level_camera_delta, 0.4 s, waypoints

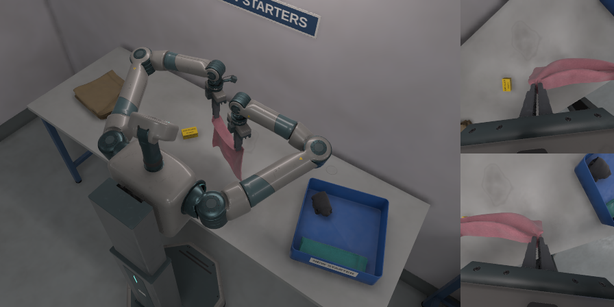R 58 1235 1028, 0 100 -1, 44 -1 -90, 6. L -42 1236 1227, 0 100 0, 44 0 -90, 6. Base. Camera 1565, 2 78 63, 100 -2 0

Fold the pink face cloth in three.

R500500500500500500501 L500500500500500500501 B500500500
